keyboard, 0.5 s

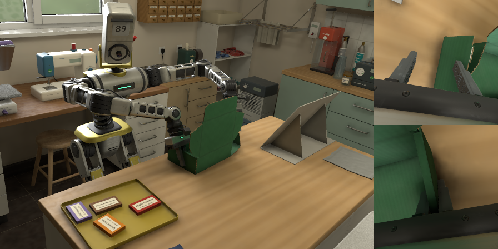R 50 729 1270, 32 90 -30, -68 0 -73, 9. L 287 671 1526, 19 86 -48, -66 -25 -71, 66. Base. Camera 756, 3 40 92, 100 -8 0

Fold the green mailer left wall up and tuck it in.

R> x1 L> a40 s44 k12 j11
